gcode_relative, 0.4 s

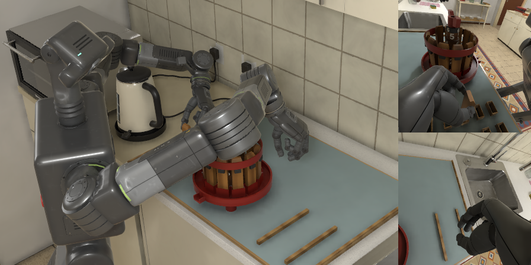R 496 -2 240, -19 6 -98, 93 -31 -20, 9, tips 16 35 123, 24 59 125, 6 60 124, -10 40 65, -21 39 59. L 309 375 122, -61 -33 -72, -48 88 1, 14, tips 15 -26 124, 15 -64 125, 7 -45 63, -10 -43 56, -22 -42 51. Base. Camera 70 -1318 1186, 13 83 -53, 98 -20 -7

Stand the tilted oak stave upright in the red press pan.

T1 G91 G1 X-5.0 Y96.6 Z-9.7 A1.2 B3.8 C3.1 S16.3
T2 G91 G1 X0.0 Y0.0 Z0.0 A0.0 B0.0 C0.0 S0.1
